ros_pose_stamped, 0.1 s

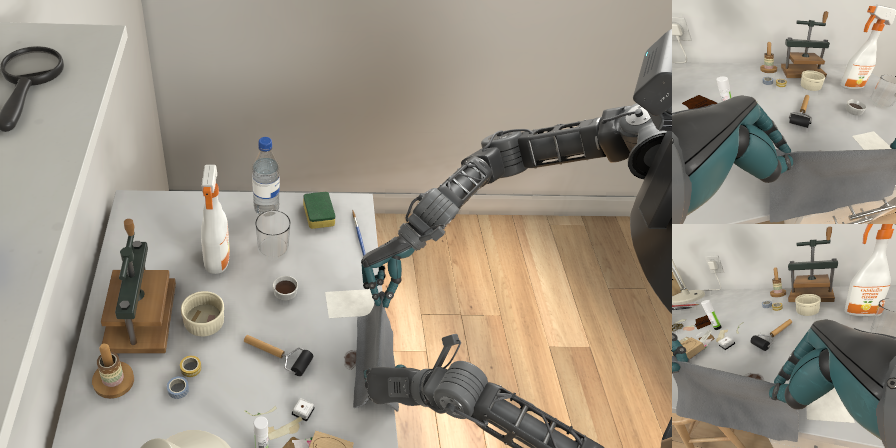R 621 28 844, 6 61 -79, 100 -9 1, 0, tips 17 31 125, 18 46 124, 6 45 63, -10 43 56. L 629 210 843, 5 -61 -79, -100 -7 0, 0, tips 15 -41 122, 17 -56 124, 7 -45 63, -10 -43 56. Base. Camera 799 1005 2061, -6 -70 -71, -100 3 5
right_pose: {position: {x: 0.6211, y: 0.0285, z: 0.8436}, orientation: {x: -0.698, y: -0.639, z: -0.241, w: 0.217}}
right_gripper: {position: 0.0000}
right_thumb: {thumb_x: 0.0174, thumb_y: 0.0306, thumb_z: 0.1247}
right_index: {index_x: 0.0177, index_y: 0.0455, index_z: 0.1237}
right_middle: {middle_x: 0.0065, middle_y: 0.0445, middle_z: 0.0630}
right_ring: {ring_x: -0.0100, ring_y: 0.0429, ring_z: 0.0558}
left_pose: {position: {x: 0.6289, y: 0.2095, z: 0.8428}, orientation: {x: 0.693, y: -0.644, z: 0.238, w: 0.220}}
left_gripper: {position: 0.0000}
left_thumb: {thumb_x: 0.0146, thumb_y: -0.0409, thumb_z: 0.1219}
left_index: {index_x: 0.0171, index_y: -0.0561, index_z: 0.1242}
left_middle: {middle_x: 0.0067, middle_y: -0.0447, middle_z: 0.0629}
left_ring: {ring_x: -0.0101, ring_y: -0.0431, ring_z: 0.0561}
base: {forward: 0.0000, left: 0.0000, turn_left: 0.000}

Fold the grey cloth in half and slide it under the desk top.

right_pose: {position: {x: 0.6269, y: 0.0208, z: 0.8739}, orientation: {x: -0.704, y: -0.616, z: -0.266, w: 0.231}}
right_thumb: {thumb_x: 0.0197, thumb_y: 0.0694, thumb_z: 0.1066}
right_index: {index_x: 0.0247, index_y: 0.0141, index_z: 0.1026}
right_middle: {middle_x: 0.0064, middle_y: 0.0445, middle_z: 0.0629}
right_ring: {ring_x: -0.0100, ring_y: 0.0428, ring_z: 0.0560}
left_pose: {position: {x: 0.6324, y: 0.2030, z: 0.8727}, orientation: {x: 0.704, y: -0.615, z: 0.268, w: 0.233}}
left_thumb: {thumb_x: 0.0192, thumb_y: -0.0692, thumb_z: 0.1073}
left_index: {index_x: 0.0221, index_y: -0.0266, index_z: 0.1074}
left_middle: {middle_x: 0.0067, middle_y: -0.0448, middle_z: 0.0636}
left_ring: {ring_x: -0.0101, ring_y: -0.0424, ring_z: 0.0564}
base: {forward: 0.0001, left: 0.0000, turn_left: 0.000}
